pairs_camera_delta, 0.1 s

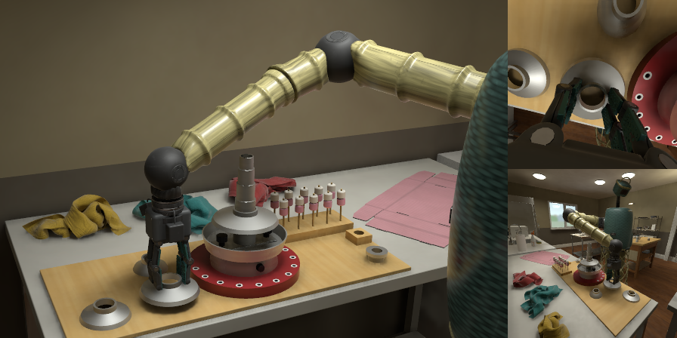R -174 218 1334, -2 95 32, 89 -13 44, 47. Base. Camera 715, 3 -94 -33

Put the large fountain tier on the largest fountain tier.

position x=+6 y=-44 z=-10 grip=-6 | base forward=+0 left=+0 turn_left=+0.0
